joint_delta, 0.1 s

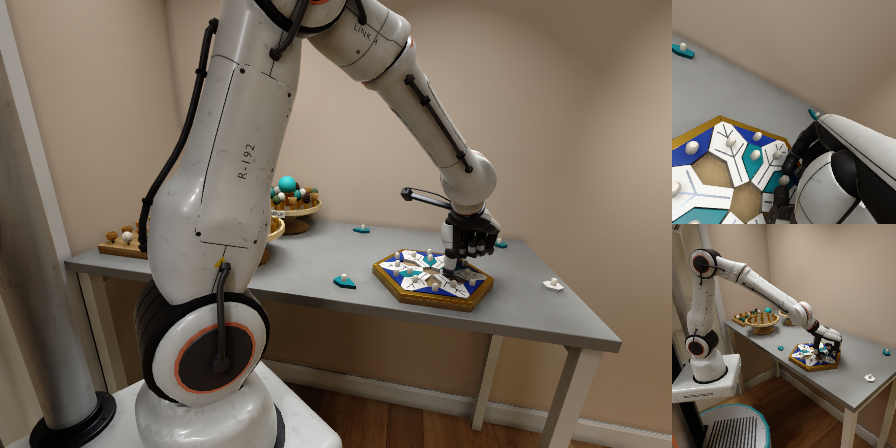R joints 10 11 116 38 23 -64, 655 -29 24, 6 2 -100, 98 18 6, 9, tips 24 44 154, 26 86 157, 9 62 101, -14 57 89, -30 56 81. Torso joints 360. Base. Camera -46 -300 361, 68 66 -32, 70 -71 3

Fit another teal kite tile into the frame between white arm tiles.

R500498498492503507502t500498501i499500500m500500500r500500500l500500501 B500500500
